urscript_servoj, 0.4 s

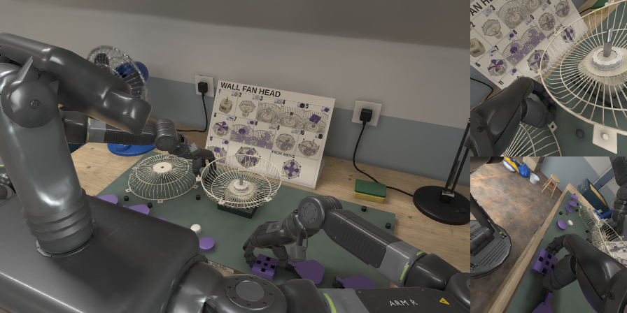R joints 72 61 -86 119 99 -53 -41, 339 -149 37, 0 0 -100, -1 100 0, 48, tips 15 15 124, 23 78 125, 6 78 125, -10 41 57, -22 41 52. L joints 91 39 -107 86 75 -37 40, 580 140 46, -4 -13 -99, -94 34 0, 14, tips 15 -31 124, 23 -59 125, 6 -61 125, -10 -40 59, -21 -40 53. Torso joints 349. Base. Camera -187 -304 714, 76 34 -55, 40 -92 -1
servoj([1.2482, 1.0572, -1.5029, 2.0714, 1.7321, -0.9314, -0.7187]) # right
rq_move(129) # right
set_thumb([0.015, 0.015, 0.124]) # right
set_index([0.023, 0.078, 0.125]) # right
set_middle([0.006, 0.078, 0.125]) # right
set_ring([-0.010, 0.041, 0.057]) # right
set_little([-0.022, 0.041, 0.052]) # right
servoj([1.5876, 0.6752, -1.8745, 1.4964, 1.3067, -0.6503, 0.6954]) # left
rq_move(218) # left
set_thumb([0.015, -0.031, 0.124]) # left
set_index([0.023, -0.059, 0.125]) # left
set_middle([0.006, -0.061, 0.125]) # left
set_ring([-0.010, -0.040, 0.059]) # left
set_little([-0.021, -0.040, 0.053]) # left
set_torso([0.349])
set_base([0.000, 0.000, 0.0000])

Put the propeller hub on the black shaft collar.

rq_move(168) # right
set_thumb([0.016, 0.027, 0.123]) # right
set_index([0.023, 0.072, 0.125]) # right
set_middle([0.006, 0.072, 0.123]) # right
set_ring([-0.010, 0.043, 0.055]) # right
set_little([-0.021, 0.041, 0.052]) # right
servoj([1.7016, 0.7157, -1.8177, 1.5203, 1.4461, -0.7742, 0.5977]) # left
rq_move(254) # left
set_thumb([0.016, -0.043, 0.121]) # left
set_index([0.023, -0.054, 0.123]) # left
set_middle([0.006, -0.056, 0.123]) # left
set_ring([-0.011, -0.042, 0.056]) # left
set_little([-0.021, -0.041, 0.052]) # left
set_base([0.000, 0.000, -0.0006])
